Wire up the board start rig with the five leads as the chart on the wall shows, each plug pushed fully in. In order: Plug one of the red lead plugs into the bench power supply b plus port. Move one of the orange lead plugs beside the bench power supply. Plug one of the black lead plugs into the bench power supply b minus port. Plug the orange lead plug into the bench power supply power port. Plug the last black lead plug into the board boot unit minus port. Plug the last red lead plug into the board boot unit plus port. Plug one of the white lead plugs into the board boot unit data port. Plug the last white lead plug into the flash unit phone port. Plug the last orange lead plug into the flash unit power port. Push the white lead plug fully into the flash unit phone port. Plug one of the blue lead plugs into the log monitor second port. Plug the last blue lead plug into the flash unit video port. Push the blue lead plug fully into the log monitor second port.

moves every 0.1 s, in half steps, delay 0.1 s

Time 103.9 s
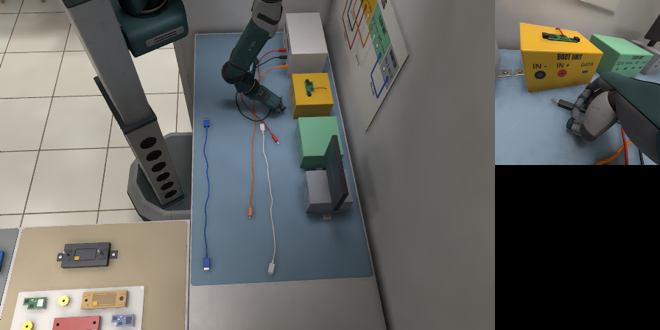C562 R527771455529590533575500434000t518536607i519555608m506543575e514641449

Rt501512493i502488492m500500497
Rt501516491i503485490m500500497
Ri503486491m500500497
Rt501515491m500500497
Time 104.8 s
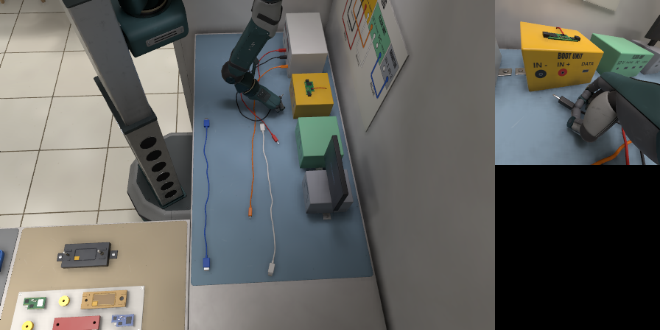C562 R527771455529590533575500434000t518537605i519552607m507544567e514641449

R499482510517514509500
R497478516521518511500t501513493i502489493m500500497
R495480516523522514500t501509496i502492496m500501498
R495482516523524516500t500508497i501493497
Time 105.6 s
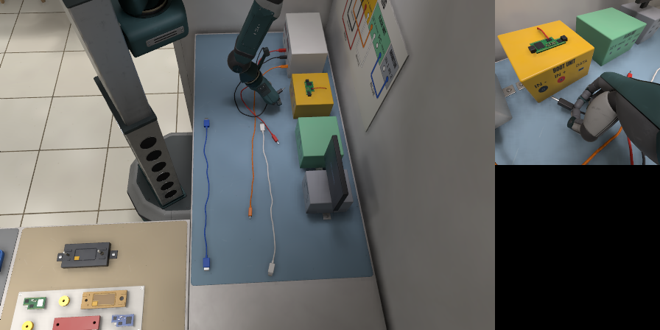C562 R525764461526582550552532421000t518537607i519552608m507545562e513628454

R497490516519526517500
R497492518517526517500t501510495i502491495
R499494518517528519500t501509495i502492495
R503496518515528519500
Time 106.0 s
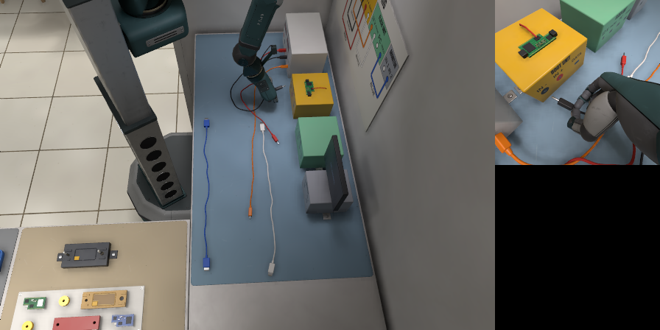C562 R524762465527578557530549418000t518537607i519552608m507545562e512622457

R505496516513526517500t501510495i502491495
R503498510507516511500t501509495i502492495
hold
R500500500500500502500
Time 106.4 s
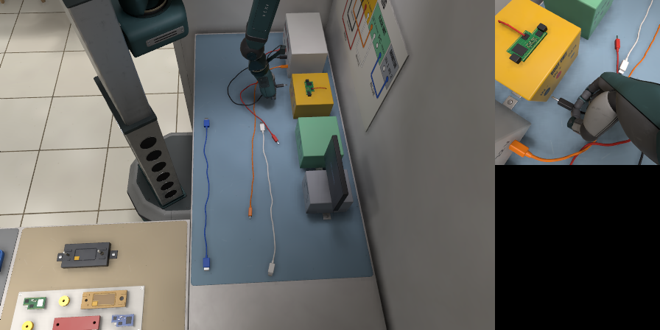C562 R525761469529576559510559420000t518537607i519552608m507545562e511618461

hold
hold
R512500501502506502500
R522500502504514502500
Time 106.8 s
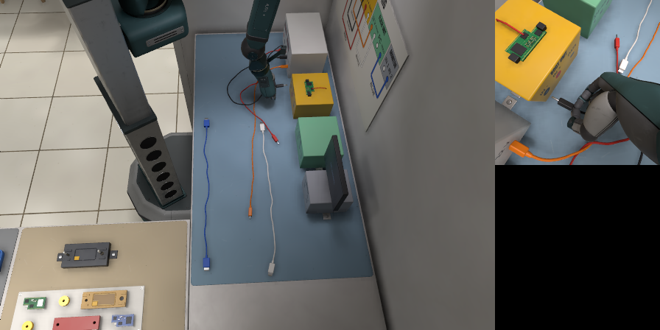C562 R525761469528576559509559420000t518537607i519552608m507545562e511618461

R522500502504510502500
R516500501
hold
Rt502510494i502490494
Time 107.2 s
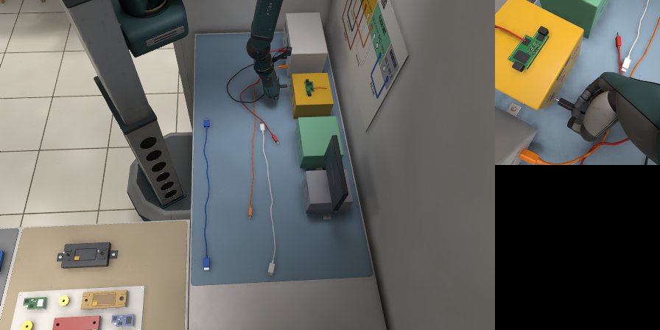C562 R529762469530575558503561421000t517537607i519552608m507545562e511617462

Rt502512493i503489493
Rt502514492i503487492
Rt502516490i503485490
R496500500t503518489i504484489
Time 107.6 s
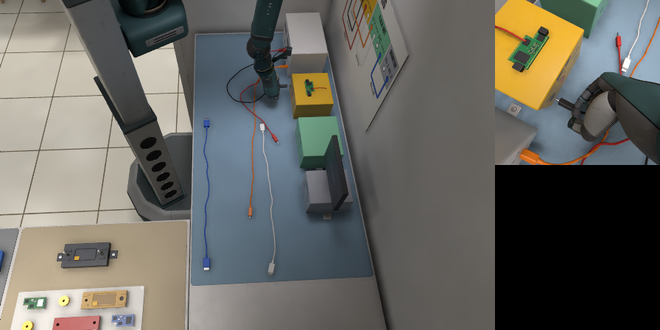C562 R529762469531575558503561421000t517537607i519552608m507545562e511617462

R484500499
R484500499500500500500t502516490i503486490
Rt502512493i502489493
Rt502509495i502492495
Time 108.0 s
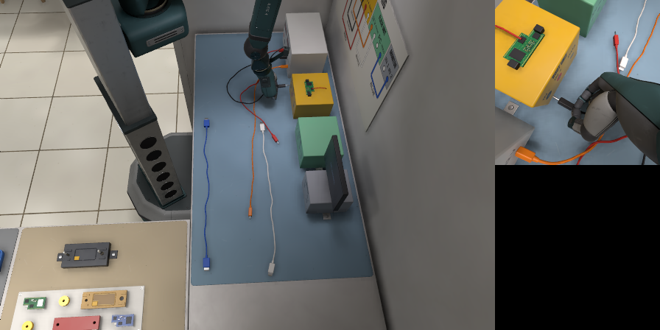C562 R527762469531575558503561420000t517538607i519552608m507545562e511618462

Rt501509495
R500500500500500502500
R506500500499498508500
R512498499499498514500
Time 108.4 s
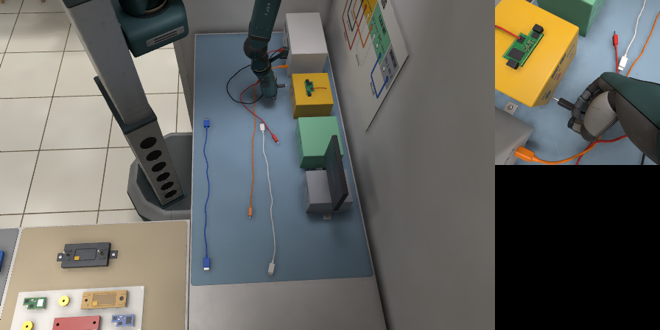C562 R526762469531575558502561420000t517537607i519552608m507545562e511617461

R516498499499498512500
R514500501
hold
Rt502511494i502490494
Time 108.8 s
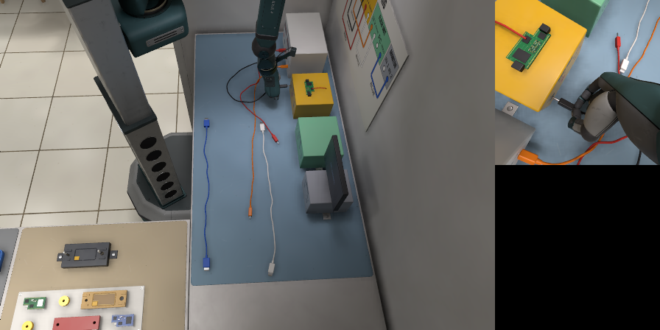C562 R529762469524577559499561421000t517538607i519552608m507545562e511616462

R506500500500500500500t503512493i503488493
Rt503514492i503487492
R504500500t503516490i503485490
R494500500t504518489i504484489
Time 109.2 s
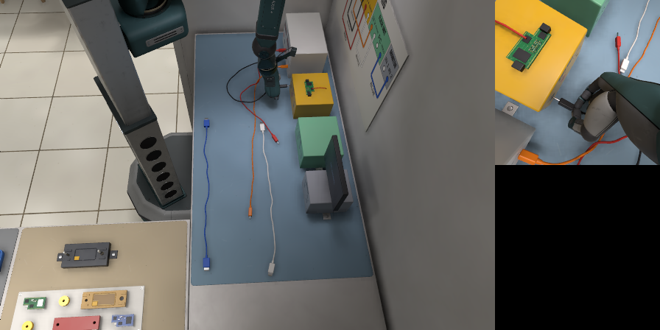C562 R529762469524577559499561421000t517538607i519552608m507545562e511616462

R484500499
R486500499t503516490i503485490
Rt502512493i502489493
Rt502509495i502492495
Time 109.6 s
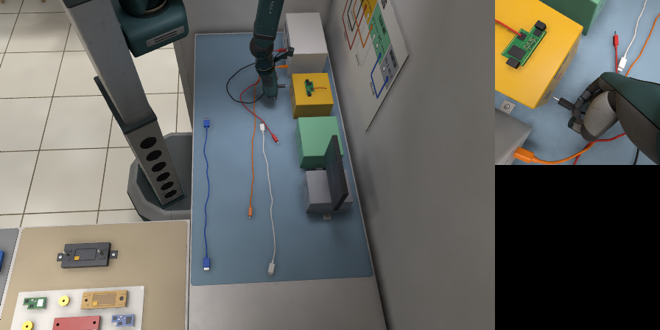C562 R527762469524577559499561421000t517538607i519552608m507545562e511616461

hold
R500500500500500498500
R504500498501502490500
R510502499499502482500
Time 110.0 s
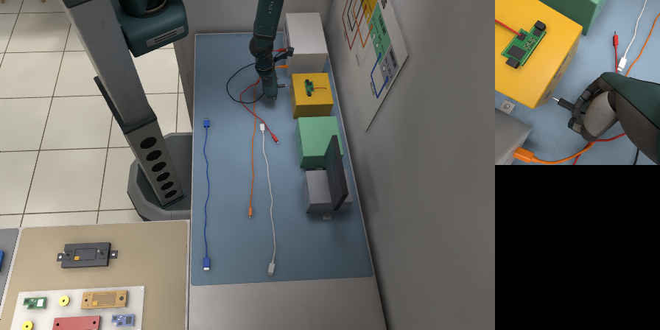C562 R527762469524577559499561420000t517537607i519552608m507545562e511616461

R512502501
R514500501500500496500
hold
Rt502510494i502491494
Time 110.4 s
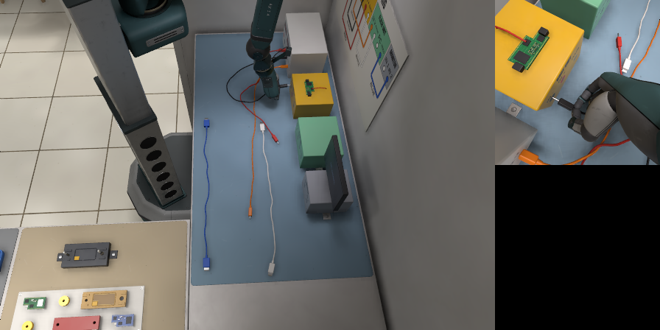C562 R529762469531575558504560420000t517537607i519552608m507545562e511618461

Rt502512493i502489493
Rt503513492i503488492
Rt503516490i503486490
R498500500t503517489i503484489
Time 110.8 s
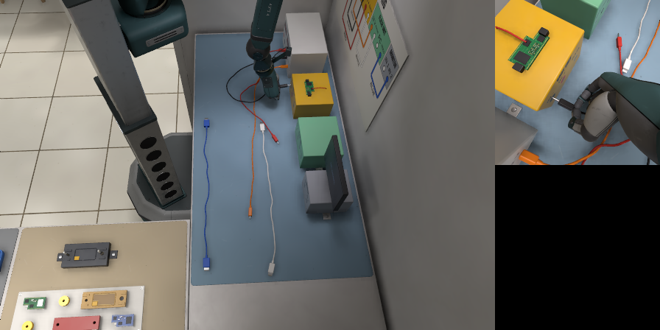C562 R529762469531575558504560420000t516538607i519552608m507545562e511618461

R492500499500500502500t504518488i504484488
R490502499501500512500t503516490i503485490
R492502499500498522500t502512493i502489493
R496500500501498516500t502510495i502491495
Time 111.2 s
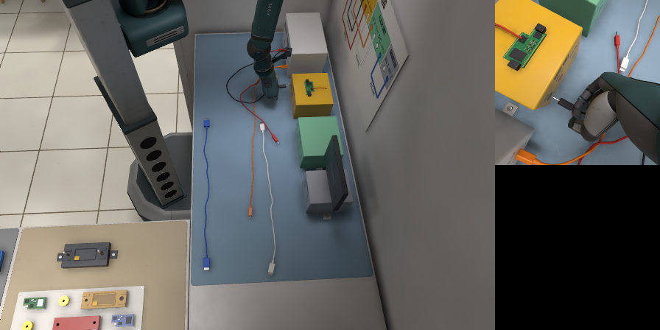C562 R527762469527577559500561421000t517538607i519552608m507545562e511617461

Ri502491494
Rt502509495i502492495
hold
R498500500500498498500
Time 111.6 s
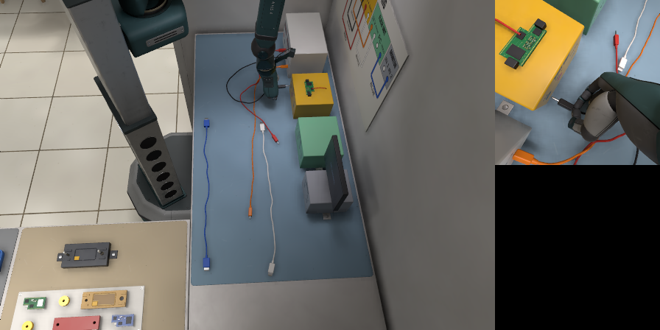C562 R527762468523578559498561421000t516537607i519552608m507545562e511616461

R496504498497486486500
R494508496492472471500
R492508495488468465500t502510494i502491494
R490508495484468465500t502512493i502489493
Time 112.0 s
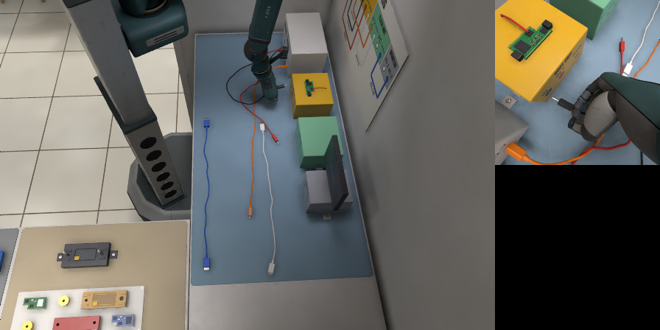C562 R526763468525577559517556419000t517537607i519552608m507545562e512619460

R492508495482468465500t503514492i503488492
R492510495480470465500t503515491i503486491
R492510495478472464500t503517489i503485489
R492510497476472464500t504518488i504484488
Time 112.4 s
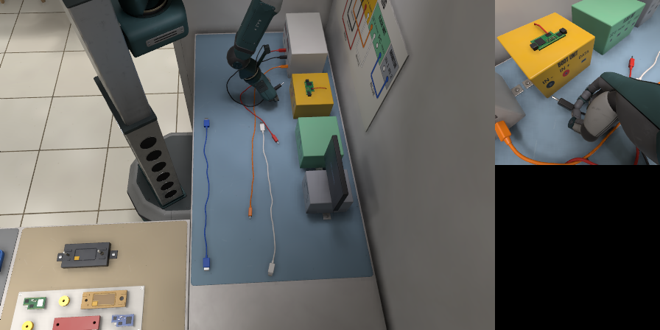C562 R525765467532578554549536420000t517537607i519552608m507545562e514629458

R492512497474474464500
R492514495474476466500
R494520498480484477500
R496524500487490485500
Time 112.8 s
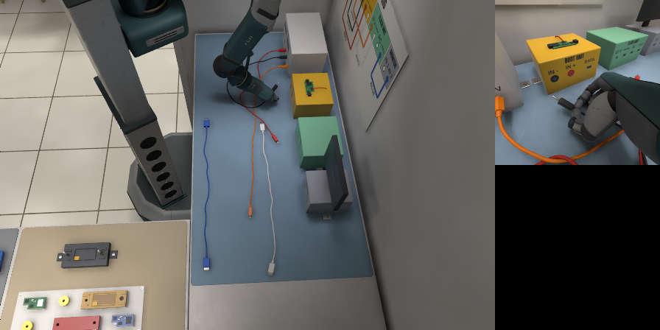C562 R523768465541579546569506427000t517538607i519551608m507545562e515644457

R498516500t503517490i503485489
Rt502513493i502489493
hold
Rt502514492i502487491
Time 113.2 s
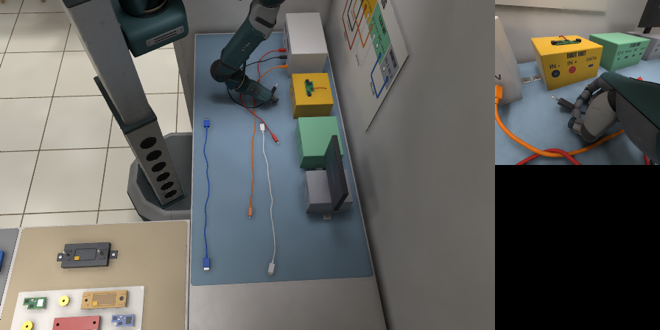C562 R523770465543579544571500429000t517537607i520552608m507545562e514650457

Rt502515491
Rt502510494i501493494m500500503
Rt501500498i499504498m500499506
Rt501492500i498513499m500497509
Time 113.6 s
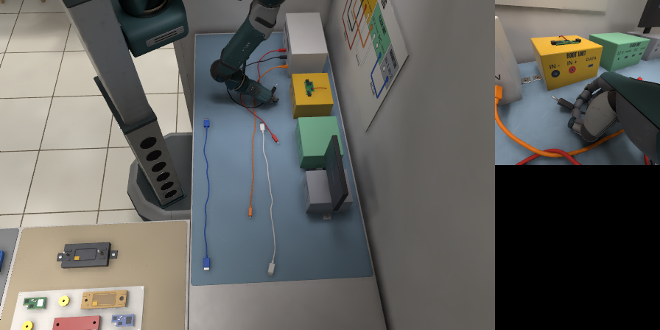C562 R523770465543579544571500429000t517538607i520552608m507545564e514650457

Rt500491501i498514500m499499509
Rt500491502m500500503
Rt499496500i499503500m500501503
Rt500497499
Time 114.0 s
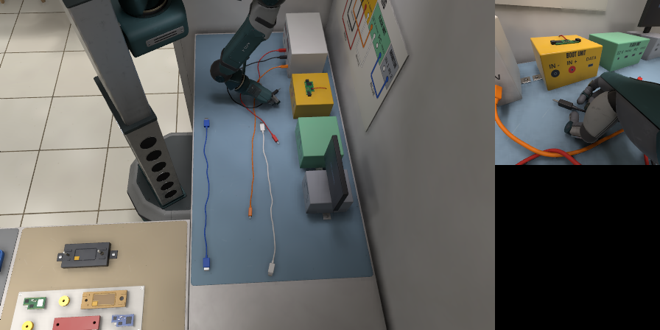C562 R523771465543579544571500429010t518529607i518566608m506543572e514650457

R500496500i500499500
R496474500498498500500t500499500
R492454499496496504500t500501500
R476462498487490511500
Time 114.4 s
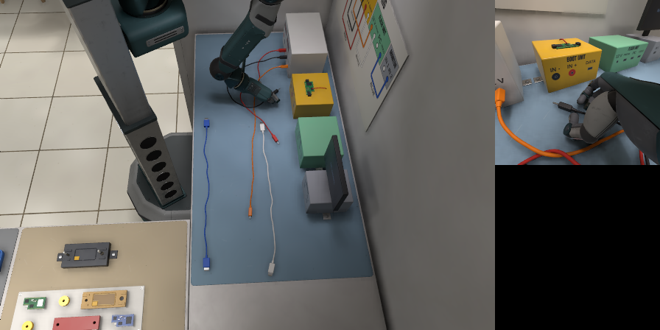C562 R522767465543580543571500430012t518527606i517566608m506543574e515648457

R464482498483484515500
R474494498487490511500
hold
hold
